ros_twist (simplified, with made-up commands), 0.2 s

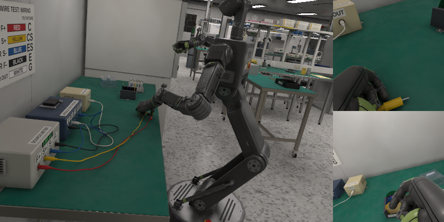R 419 -198 339, -11 81 -58, 98 20 9, 14, tips 17 26 107, 17 68 108, 6 44 74, -10 41 66, -21 39 60. L 395 225 -4, 15 -45 -88, -95 -30 -1, 10, tips 18 -29 106, 18 -65 108, 6 -43 74, -10 -40 66, -22 -39 60. Base. Camera -294 1530 512, 38 -87 -31, -89 -43 13

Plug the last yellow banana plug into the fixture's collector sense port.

right_twist: {linear: {x: -0.004, y: -0.001, z: 0.001}, angular: {x: 0.00, y: 0.00, z: 0.00}}
right_gripper: {position: 0.014}
right_thumb: {thumb_x: 0.000, thumb_y: 0.000, thumb_z: 0.000}
right_index: {index_x: 0.000, index_y: 0.000, index_z: 0.000}
right_middle: {middle_x: 0.000, middle_y: 0.000, middle_z: 0.000}
right_ring: {ring_x: 0.000, ring_y: 0.000, ring_z: 0.000}
right_little: {little_x: 0.000, little_y: 0.000, little_z: 0.000}
left_twist: {linear: {x: -0.003, y: 0.000, z: 0.001}, angular: {x: 0.00, y: 0.00, z: 0.00}}
left_gripper: {position: 0.003}
left_thumb: {thumb_x: 0.000, thumb_y: 0.000, thumb_z: 0.000}
left_index: {index_x: 0.000, index_y: 0.000, index_z: 0.000}
left_middle: {middle_x: 0.000, middle_y: 0.000, middle_z: 0.000}
left_ring: {ring_x: 0.000, ring_y: 0.000, ring_z: 0.000}
left_little: {little_x: 0.000, little_y: 0.000, little_z: 0.000}
cmd_vel: {linear: {x: 0.000, y: 0.000}, angular: {z: 0.00}}
